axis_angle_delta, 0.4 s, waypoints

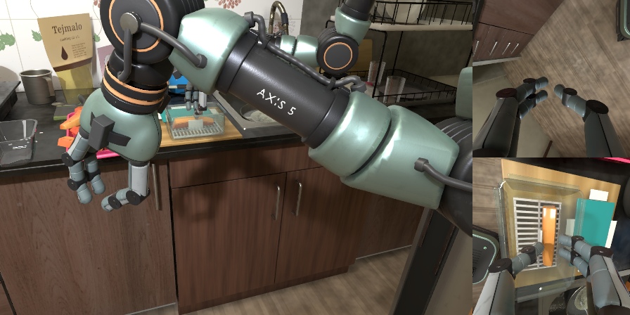R 522 -345 898, 23 -20 -95, 49 -82 29, 21, tips 0 -20 145, 12 19 146, -12 19 147. L 503 261 998, 41 -12 -91, -87 25 -42, 9, tips 0 13 145, 12 -13 147, -12 -13 147. Base. Camera 305 598 1238, 8 -89 -46, -99 -11 3

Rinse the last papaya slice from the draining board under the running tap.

right position: -1.1 0.9 5.0; rotation: 0.85 -0.44 -0.30 19.6; gripper: 2.2; thumb: 0.0 0.1 0.0; index: 0.0 0.0 0.0; middle: 0.0 0.0 0.0
left position: 0.0 0.0 0.0; rotation: 0.66 0.73 0.21 0.3; gripper: 0.9; thumb: 0.0 0.0 0.0; index: 0.0 0.1 0.0; middle: 0.0 0.2 -0.1
base: 0.0 0.0 0.0
